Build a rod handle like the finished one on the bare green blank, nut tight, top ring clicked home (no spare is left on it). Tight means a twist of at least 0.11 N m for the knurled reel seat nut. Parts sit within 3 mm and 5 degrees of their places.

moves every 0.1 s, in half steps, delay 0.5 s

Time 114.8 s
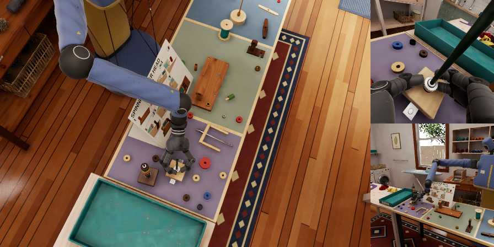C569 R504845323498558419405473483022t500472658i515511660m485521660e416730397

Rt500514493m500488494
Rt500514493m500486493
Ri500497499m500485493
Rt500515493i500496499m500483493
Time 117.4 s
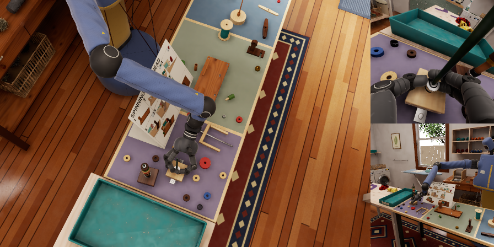C569 R504846323468559426406474521008t500480657i515500657m485521662e442739405

Rt500516493i500497498m500478486
Rt500519490i500495496m500475484
hold
R495494506500502500500m500474483
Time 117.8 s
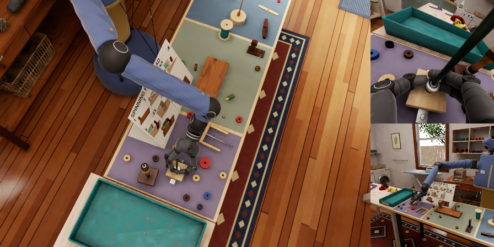C569 R504846323463558427407473526008t500480657i515500657m485521662e446737407

R495494506500506500500i500497498e517508510
R495494506499510498500e531506515
R496494508499510498500e534504517
R497494510500510500500t500519489i500500501e537504520
R497494510500510500500e536510519
R499494508500510500500e534510520
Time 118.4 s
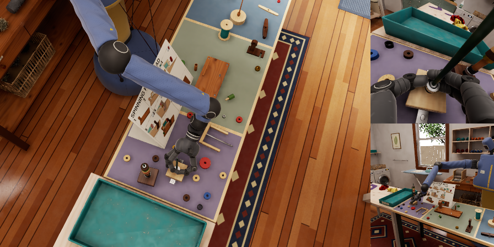C569 R504846323463558428407473526007t500480657i515498656m485521661e447737408

R497494510500510500500t500518490i500495494m500476484e537512520
R498494511500510500500e538514522
R500494510e526512516
Ri500498498m500475483
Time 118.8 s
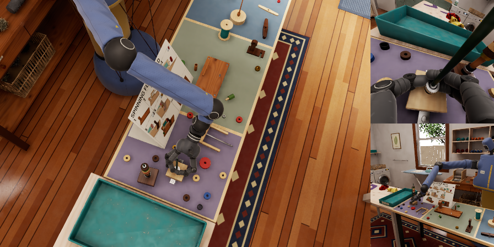C569 R503846322458558431409474534006t500480657i515497655m485520661e454736411

hold
hold
hold
hold
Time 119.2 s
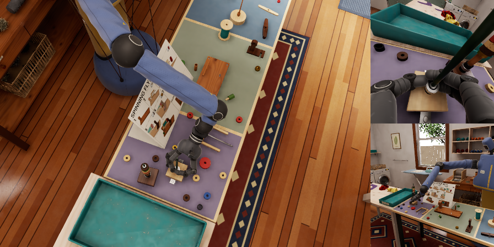C569 R503846322453558434412474540004t500481657i515495653m485520661e459736415

hold
Ri500499499
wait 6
R500494503
hold
Rt500517492i500497498
Rt500519491i500494497m500473483
R500494507
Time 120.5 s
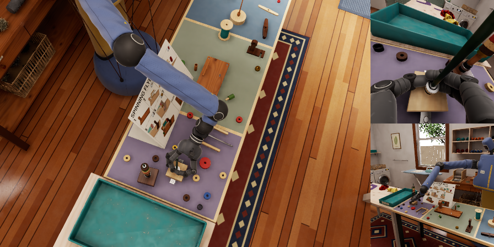C569 R503846322453558434412474539005t500481657i515495653m485520661e459736415

R500496503500500500500
hold
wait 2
R499494506t500512495i500497498m500482491
R501494512t500502499i500499500m500496499
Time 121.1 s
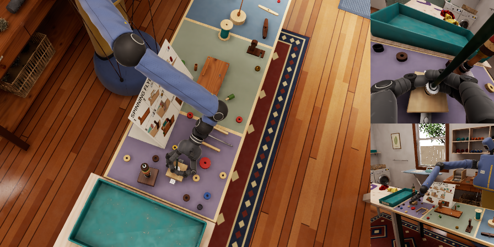C569 R502846322453558434412473539003t500482657i515494654m485520660e459736415

R501492514499502498500t500499500i500501500m500501500
Rt500498499i500503500m500502499
Rt500498499i500504500m500503499
Rt500496499i500511501m500505499
Rt500488500i500533503m500513500
Rt500484500i500534503m500511501
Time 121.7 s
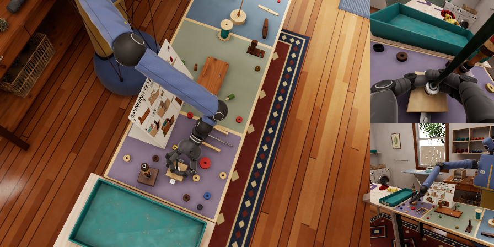C569 R503845322453558434412474539005t500480658i515494654m485521662e459736414

R501496504t500490500i500533501m500505499
Rt500500501i500512501m500499499
Rt500504500i500501502
Ri500495502
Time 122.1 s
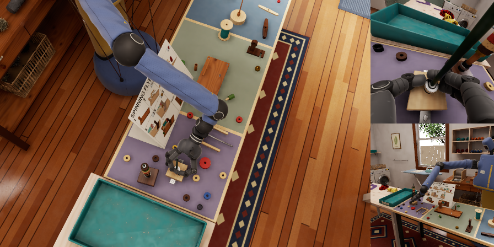C569 R502845323453559434412474540017t500475658i515503656m485526661e459736414

hold
hold
hold
hold
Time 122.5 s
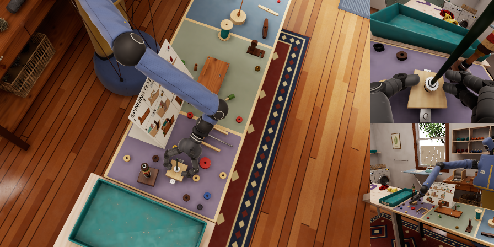C569 R503845323453558434412474540047t500464659i515536658m485533660e459736415

hold
hold
hold
hold
R501494504
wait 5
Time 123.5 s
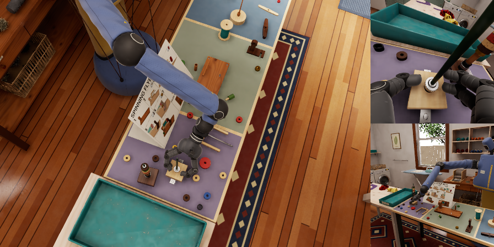C569 R503845323453558434412474540043t500467658i515532660m485532660e459736415

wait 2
R503492508
R510488517e523496515
R519482533e536486523
R529476551e540480528
R525476556500496500500e528472522
R508482549501486502500e501462504
R495484538502478503500
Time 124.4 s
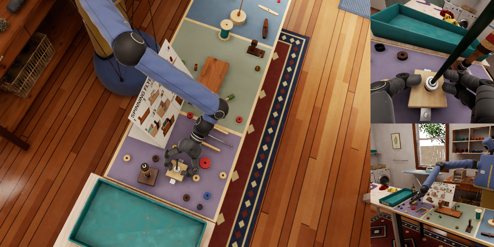C569 R505844326453558434412474540043t500467658i515532660m485532660e461734416

R509470533502470503500
R531458537502468503500
R548462549502472503500
R554474562501478502500
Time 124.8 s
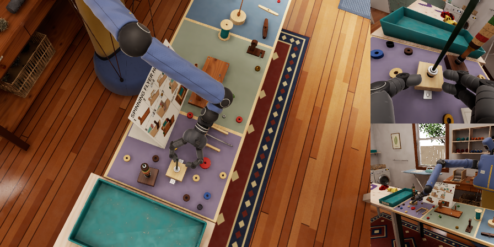C569 R508841335456558432410474535043t500467658i515532660m485532660e464724419

R554488565501484502500
R549496558503490500500
R535498541500494500500
R520496528e521502515
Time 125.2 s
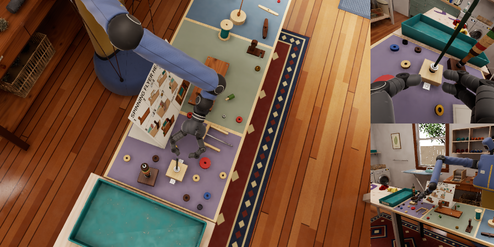C569 R515834343471558424405471514042t500467658i515532660m485532660e459712418

R509496513
hold
hold
hold
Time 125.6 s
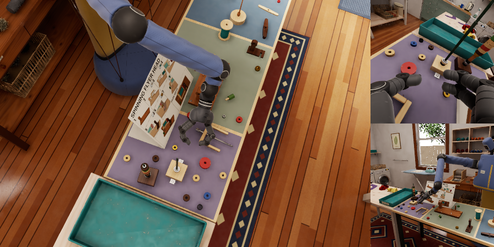C569 R525833355477559422405470505042t500467658i515532660m485532660e463710422

Rt500499502i500501502m500501502
Rt500489511i500511510m500511510
Rt500471519i500532518m500531518
Rt500454517i500547516m500547516
Rt500458508i500540508m500540508
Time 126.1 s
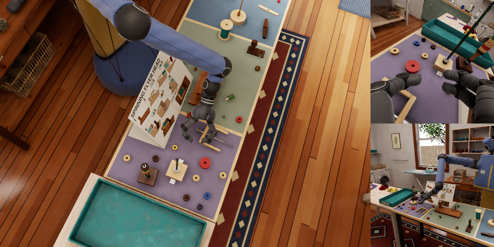C569 R526833356478559422405471505042t500467658i515532660m485532660e465710423

Rt500472499
Rt500487497i500512498m500512498
hold
hold
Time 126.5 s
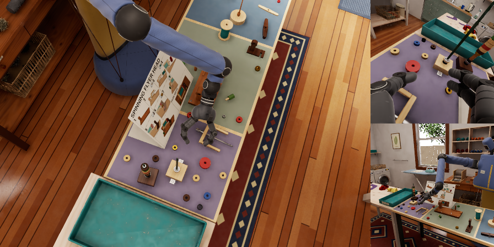C569 R526833356478559422405471505104t500437678i515563679m485563678e465710423

R512492506500496500500t500506500i500494500m500494500
R527486510501490502500t500512500i500488500m500488500
R545478514501484502500i500489500m500489500
R559474517501478502500t500509499i500490499m500490499
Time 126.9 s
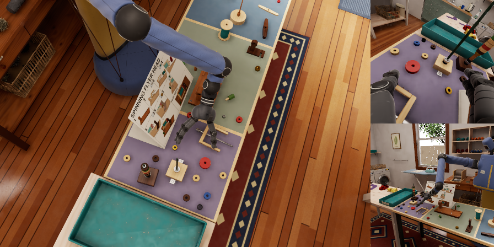C569 R526833356478559422405471505152t500409677i515589678m485590678e465710423

R575468522503470500500t500507499i500490499m500490499
R585466525504466502500t500506500i500489500m500489500e487496492
R584466531502464503500t500506500i500488500m500488500e482504486
R579470537501464502500t500507500i500488500m500488500e475512479
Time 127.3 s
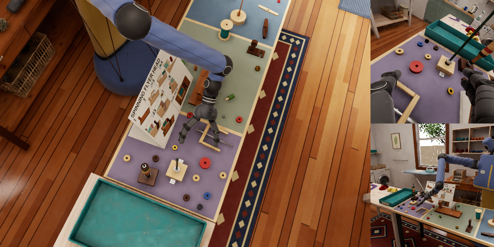C569 R534830358484559421405470497135t500420677i515577679m485578679e466708424

R574470548503464500500t500508500i500488500m500488500e466520470
R564474555503464500500t500508500i500488500m500488500e463518470
R557478562503462500500t500509500i500488500m500488500e463518470
R549482571503464500500t500509500i500488500m500488500e468518473
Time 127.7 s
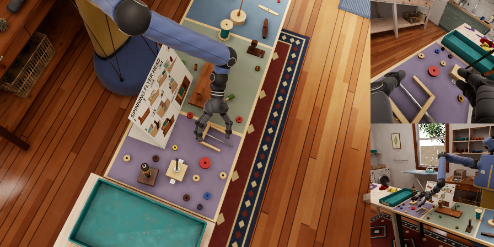C569 R552824363502561421409468472112t500429677i515563678m485564678e465705424

R539486585501474502500t500509500i500488500m500488500e491510491
R531492598501482502500t500509500i500488500m500488500e517502510
R520498606500488500500t500510500i500488500m500488500
R507502606502490499500t500511500i500488500m500488500
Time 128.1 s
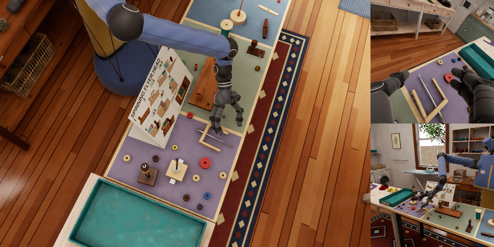C569 R566819376522563425420467449087t500439677i515549678m485549678e458707419

R494506605503492500500t500512500i500488500m500488500e528484525
R484508605501494502500t500512500i500495500m500494500e535480531
R480510606498494501500t500512500i500495500m500495500e535490529
R480512606501494502500t500513500i500496500m500496500e534500527
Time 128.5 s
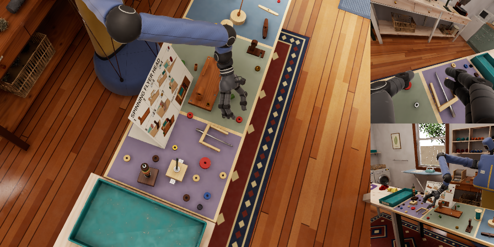C569 R572818394531563429427467440065t500449677i515536678m485536678e460707421

R479512604501494502500t500509500i500499500m500499500e543482543
R478512602501494502500t500506498i500494498m500494498e552468559
R477512605501496502500t500504500i500499500m500499500e558460569
R473514603501496502500t500507498i500495499m500495499e557462575
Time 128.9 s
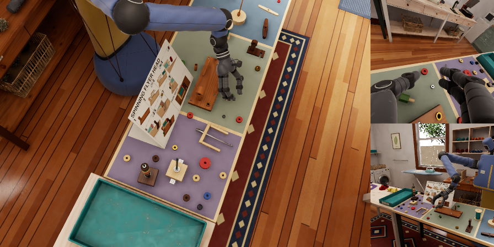C569 R569820416535563431431467435040t500464677i515526678m485526678e466703427

R463514599501494502500t500514495i500490497m500491497e552458579
R448516589501494502500t500502500i500499500m500499500e544462574
R432518574t500496502i500505501m500504501e537476562
R417522560i500507502e536480563
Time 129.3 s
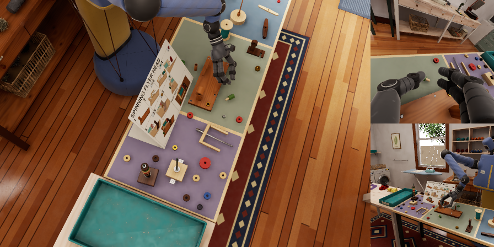C569 R565824438538564433434468432025t500474676i515522677m485522677e477696439

R410522546m500504501e535468576
R406520538e531480564
R415518529e524502537
R429520522e526502543
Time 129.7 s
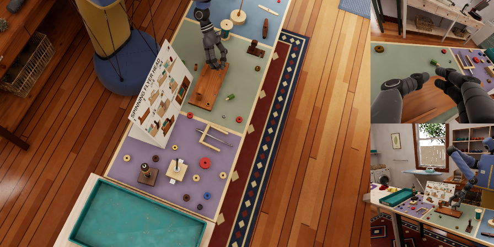C569 R553828457540564435437468429017t500479675i515519677m485519677e487687455

R455524513e528498556
R480520510e523508542
R493512507e510512510
hold
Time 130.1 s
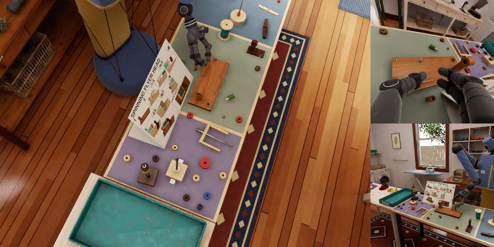C569 R534832466541564435437468429024t500476676i515523678m485523678e493683469

hold
hold
hold
hold
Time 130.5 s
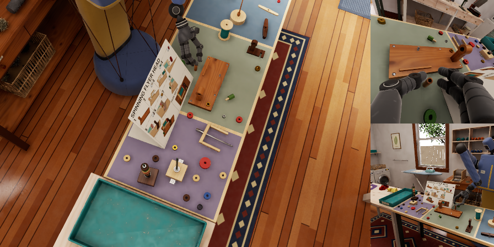C569 R528837467540564435437468429024t500476676i515523678m485523678e498683478

hold
R501498502
R501500502
hold
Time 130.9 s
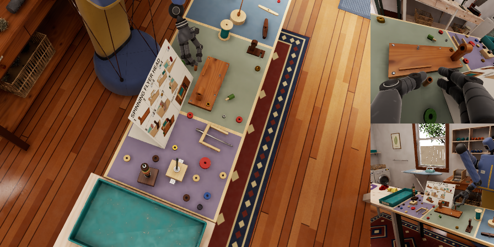C569 R528837467540565435437468429024t500476676i515523678m485523678e498683478

hold
hold
R499506498
R500516493
R500526493
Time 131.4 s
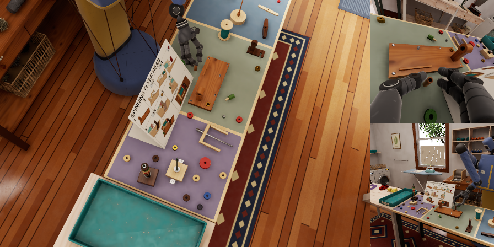C569 R528837467540565435437468429024t500476676i515523678m485523678e498683478

R500530497
R500532503
R499532506
R500526503
R500520503
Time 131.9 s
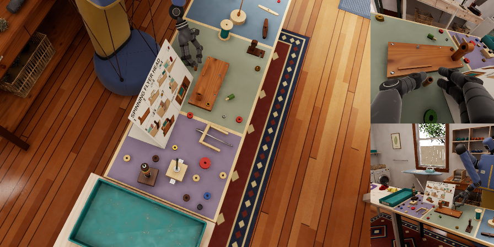C569 R528841466540565435437468429024t500476676i515523678m485523678e499687476

R500510503
hold
hold
Rt500504500m500493501
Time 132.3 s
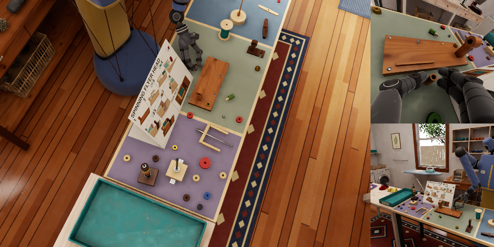C569 R528848466539565435437467429024t500476676i515523678m485523678e503694476

Rm500490499
Rm500489498
Rm500489497
Rm500490497
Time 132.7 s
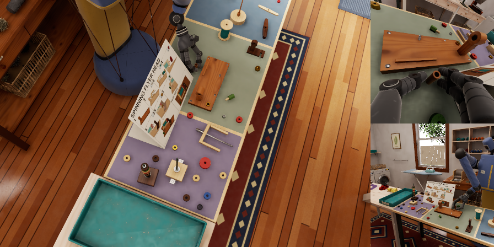C569 R528850466540565435437468429024t500476676i515523678m485523678e504696476

Rm500488496
Rt500503500m500488496
Rt500505500m500488496
Rt500508499m500487495
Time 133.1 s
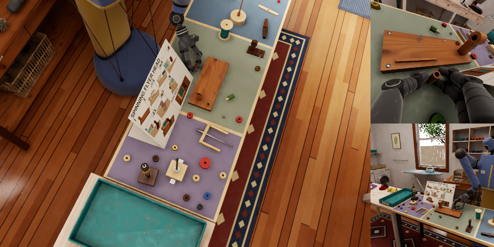C569 R528850466540565435437468429015t500479677i515523678m485512677e503696476

Rt500511497
Rt500513495m500486493
hold
R500496503
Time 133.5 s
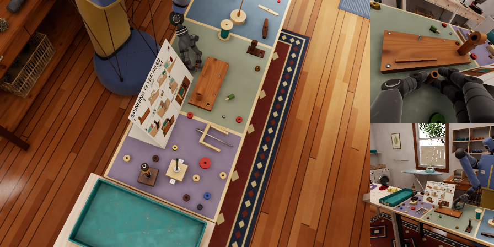C569 R528850466540565435437468429016t500477678i515523678m485508676e503696476

R500482503t500502498m500497498
R502466503t500503498m500496497
R509444506t500505497m500493496e477448502
R517424507t500507497m500491495e467434502
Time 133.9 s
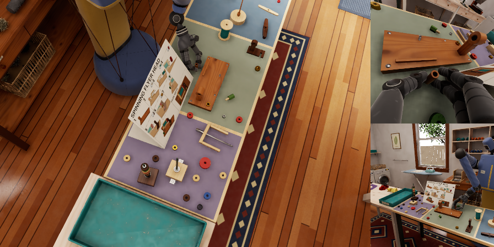C569 R528850466540565435437468429014t500479678i515523678m485508676e503696476

R528410505t500509496m500488494e454422491
R530408493t500511496m500487494
R516420461500506500500
R496442426500512500500
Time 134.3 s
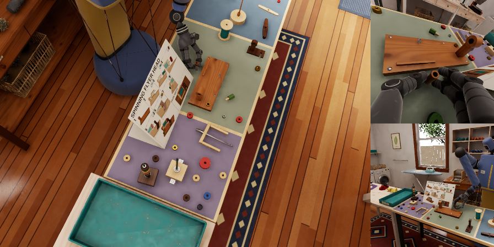C569 R529841466540565435437468429015t500478677i515523678m485509676e501689477

R485458407500514500500
R479466402500514500500e434478436
R477466400499514498500
R478466405497514500500
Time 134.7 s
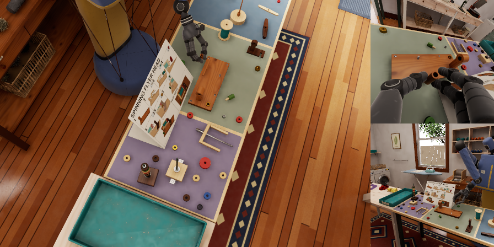C569 R534825463538565434436467431014t500479676i515523678m485508675e489672473

R475466404498514501500
R477468403500514500500
R476468402500514500500
R477468403499512498500
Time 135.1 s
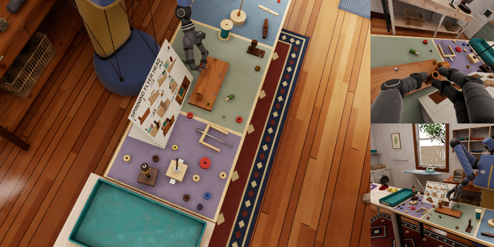C569 R529816438530565430428468439014t500479676i515523678m485508675e474666459

R477466403499512498500e425510433
R477466403500514500500e424518432
R475468404498514501500e429520440
R475468404497512500500e433526445
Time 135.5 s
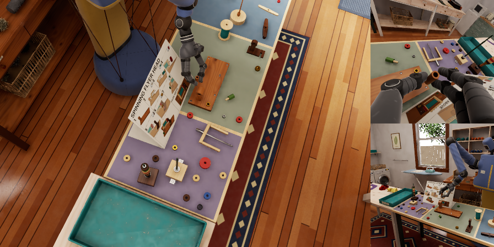C569 R525811419524565428423467446014t500479676i515523678m485508675e459663446

R477466403499514498500e426542432
R478466405500516500500e426558425
R477468403498518501500e438556438
R477468403497518500500
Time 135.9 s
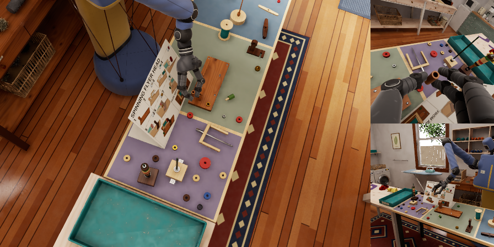C569 R520805397516565426418467453014t500479676i515523678m485508675e443665433

R479464406497516500500
R479460406497514500500
R478462408499514498500
R477462406499514498500e482510488
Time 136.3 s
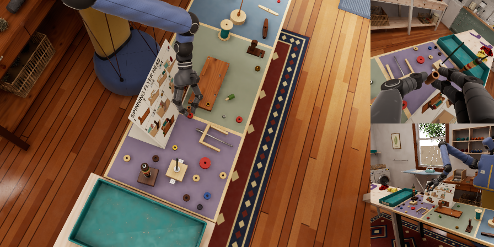C569 R514798372506565424412467465014t500479676i515523678m485508675e427674419

R478462405497512500500e489514488
R480462408498512501500e485536476
R481466420500514500500e492540476
R482472431499512498500
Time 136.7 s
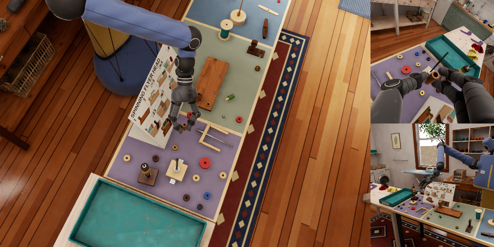C569 R510791353498565424409467474014t500479676i515523678m485508675e420676416

R490476453497508500500
R495482472497506500500
R497488490
R499494498
